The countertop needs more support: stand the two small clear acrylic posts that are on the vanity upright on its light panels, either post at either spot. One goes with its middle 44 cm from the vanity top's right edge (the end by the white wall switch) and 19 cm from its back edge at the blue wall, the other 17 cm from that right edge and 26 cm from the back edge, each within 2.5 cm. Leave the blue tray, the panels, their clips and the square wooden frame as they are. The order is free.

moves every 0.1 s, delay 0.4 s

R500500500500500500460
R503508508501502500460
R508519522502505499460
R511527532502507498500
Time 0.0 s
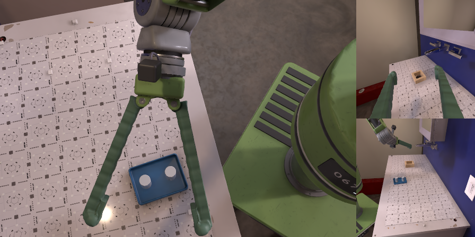C570 R489649260491543410400496508140e556539325

R513531535503509498500
R512534535504511497460
R513533535505512497460
R512534536505512497460
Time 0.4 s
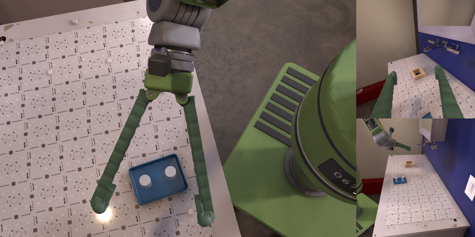C570 R492656268486544411401497514137e556540329

R512536535505512497460
R511537533506512497460
R511537532506512497461
R510539530505511497500
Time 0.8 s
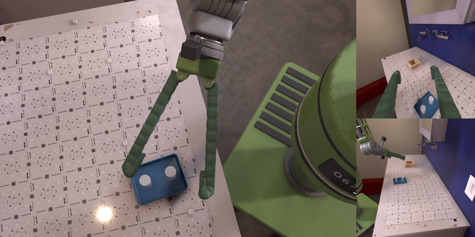C570 R497671284472549418405499532104e556542338

R509542528504510497500
R506540521504509497500
R503536512504507497500
R500525505503504498500
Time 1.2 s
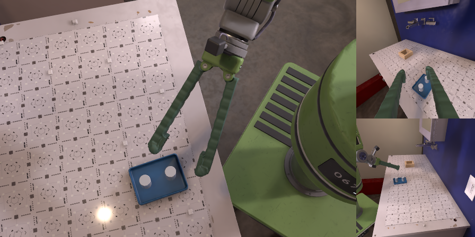C570 R502688298460555427412500548068e553548349

hold
R500501500
hold
hold
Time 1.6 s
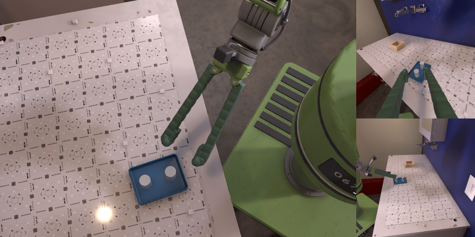C570 R504703304454559434418501557056e546557357

hold
R492509490500501500500
R485518481
R484520479
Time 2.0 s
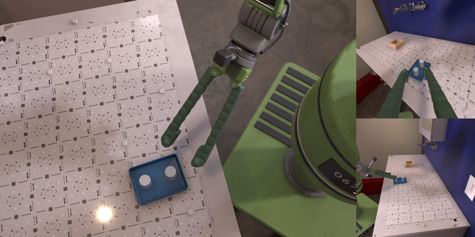C570 R504703304454560434418500557056e546557356

R488516482500500501461
R491512487
R493509491
R497504496
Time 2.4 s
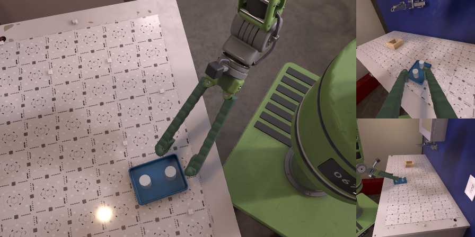C570 R499709298454560434418501558056e538563352

hold
R500500500
hold
hold
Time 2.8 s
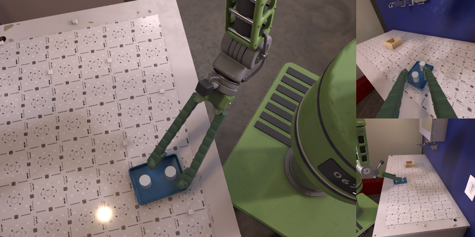C570 R496713294454559434418500558052e533567349

hold
hold
R497488503
R492477509500501500493
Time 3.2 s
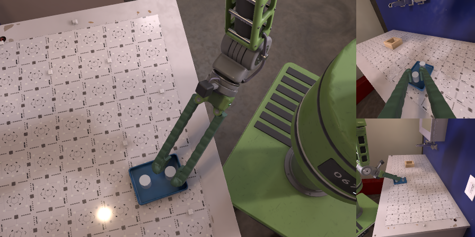C570 R496713294453559434418500558024e533567348

R483481522501503500504
R472492534500506500500
R465498540499510500500
R465499541500513500500
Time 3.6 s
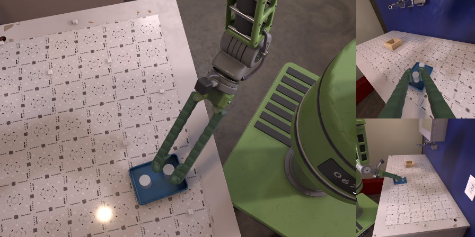C570 R494708296453560435419500558023e537562348

R467500540501516501500
R466500540501518501500
R467501540501519500500
R468500539501519500500
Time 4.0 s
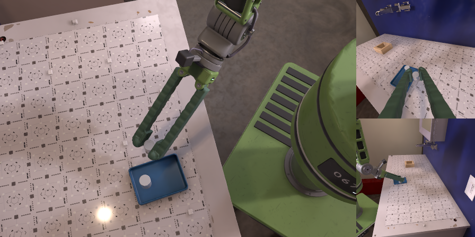C570 R481706311446559441427501568023e540561353

R469500538501519500500
R469500537501519500500
R469501537501519500500
R469501538501519501500
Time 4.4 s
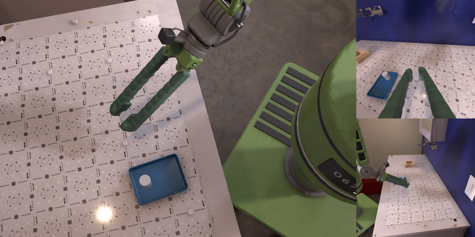C570 R466706329432560457447500585023e540562354

R467501540500519501500
R467502541500519500500
R468504540501517500500
R470505537501515500500
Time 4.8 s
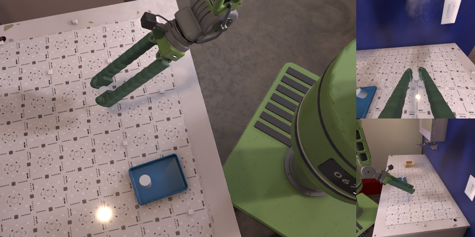C570 R452706345423560477472500596023e538564353

R476507529501511500500
R483507520501507500500
R491504510501504500500
R497502503
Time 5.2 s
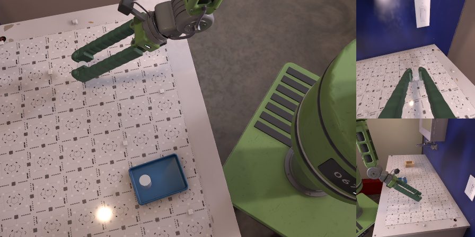C570 R438708362420560496496501600023e534568352

hold
hold
R500505500
R501509500
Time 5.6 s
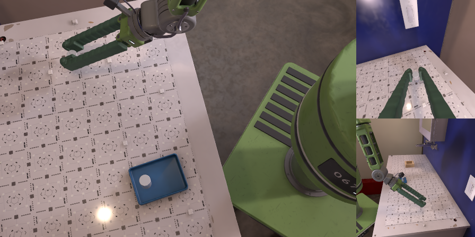C570 R433710368420560502502500600023e532571352

R500509500
R500507500500500500525
R501505500
hold
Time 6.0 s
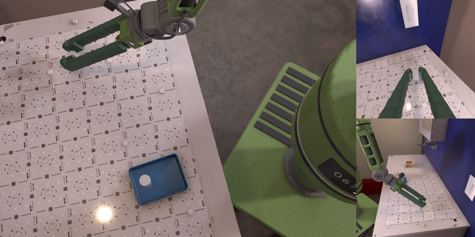C570 R433712368420560502502499600023e531572352

hold
hold
hold
hold
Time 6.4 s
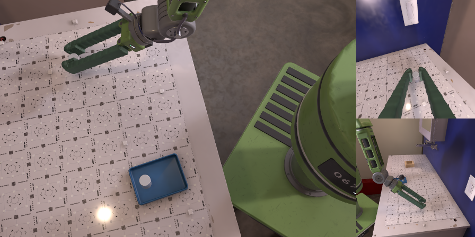C570 R434714368420560502502500600024e530574352

hold
hold
hold
hold
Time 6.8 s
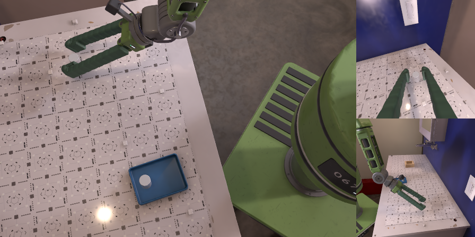C570 R434714368420560502502499600048e530574352

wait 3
R507488496
R515475491
R524470481500497500500
R530473472499494500508
R532478466499490500500
R534482462500487500500
R535487459500484500500
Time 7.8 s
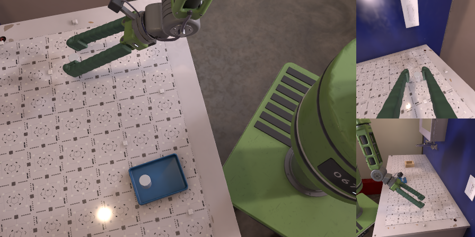C570 R438707365420559502502499600048e535565350

R534491458499483500500
R534494457499482500500
R534495456499481500500
R534497456499481500500
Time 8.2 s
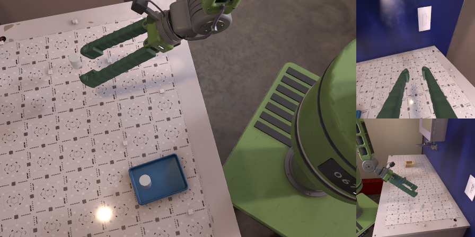C570 R453698350420559490487499599055e544555347

R534500456498481500500
R533502455498482500500
R532505455499482500500
R531508455499483500500
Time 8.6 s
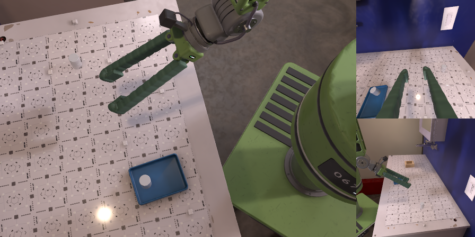C570 R468695332425559470462499593056e548551347

R529512457499485499500
R521517463499488499500
R513520472499491500500
R506514485500495500500
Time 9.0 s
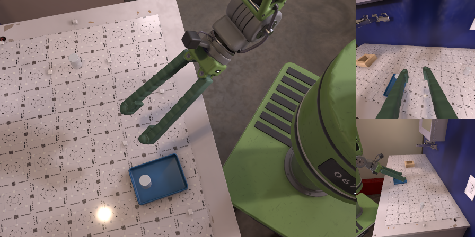C570 R482696312435559452440499580056e547552347

hold
hold
R500500501
hold
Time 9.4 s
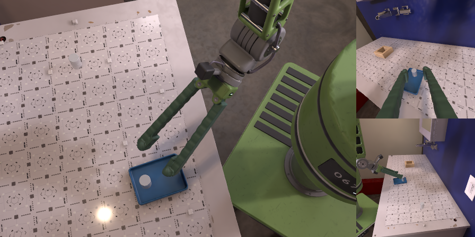C570 R490703298444559442428500570056e539558345

hold
R492509492
R484517484
R482520481
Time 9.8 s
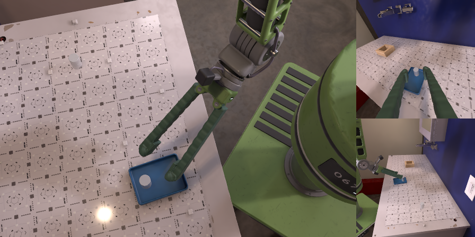C570 R491703298444559442428500569056e540558345

R485516484500500500460
R489511489
R492508493
R496504496
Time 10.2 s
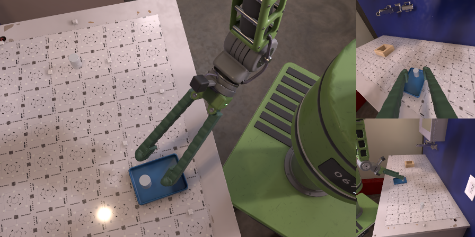C570 R486708293444559442428500569056e533564340

hold
hold
hold
hold
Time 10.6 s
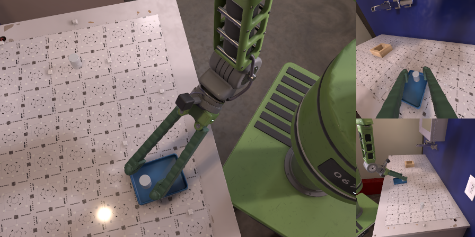C570 R482713289444559441428501569054e529568337

hold
hold
R496488501
R489478502500501500504
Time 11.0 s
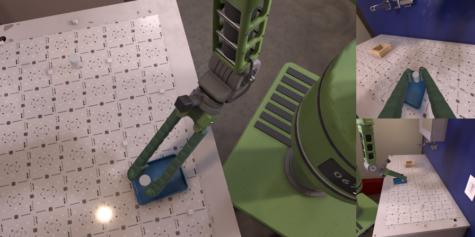C570 R482713289444559442428500569024e529567337

R474482505500504500500
R458492507500509500500
R450498509500513501500
R450499509500515501500
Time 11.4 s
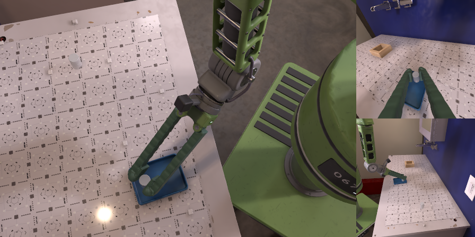C570 R480710289444559442428500570023e532563336

R450500510500517501500
R449502510500517500500
R451503509501516501500
R455505509501514501500
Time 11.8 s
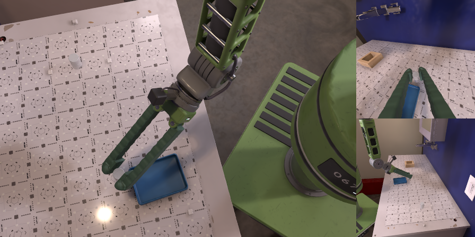C570 R463706292437559450438501579023e531563330

R465508507501510501500
R476509505500507500500
R488506503
hold
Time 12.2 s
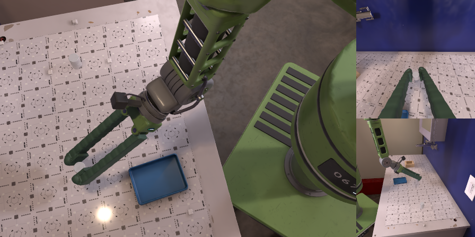C570 R441707296427559465457501590023e527566322

hold
hold
R500505500
R500510500501500500500
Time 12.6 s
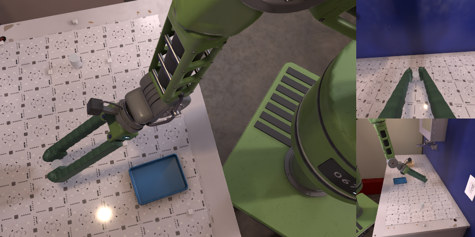C570 R432710297424559471465501594023e525570320

R500510500
R500507499500500500524
R501504500
hold
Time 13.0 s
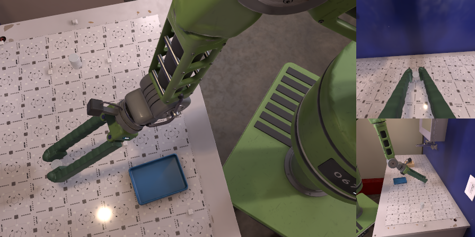C570 R432711298424559471465501594023e524571320

hold
hold
hold
hold
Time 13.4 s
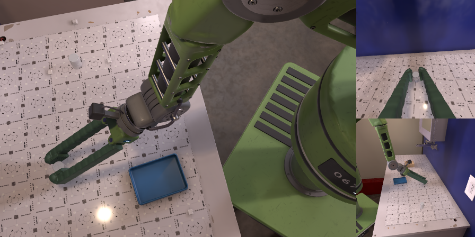C570 R432714297424559472465500594023e523573320

hold
hold
hold
hold
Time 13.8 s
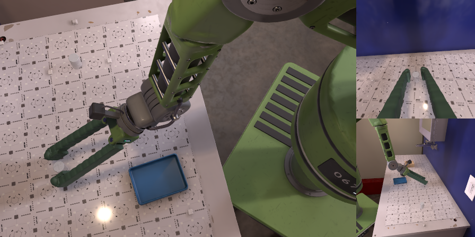C570 R432714297424559472465500594047e523573320

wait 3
R510487504500500500537
R520473507
R527461510
R528458510
R527458510
R524461508
